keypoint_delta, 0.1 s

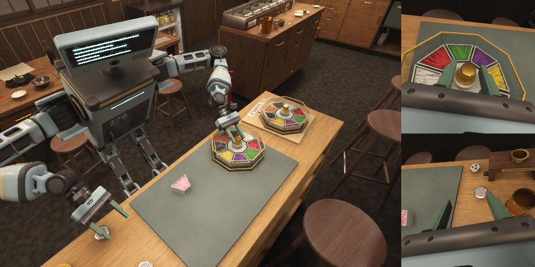R -289 688 329, 72 58 -38, -47 1 -88, 68. L 147 757 769, 45 52 -73, -85 0 -53, 44. Base. Camera 855, -3 68 73, 100 4 0

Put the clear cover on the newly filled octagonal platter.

R500500500500500500500500500 L500487499501500501500500501 B500500500
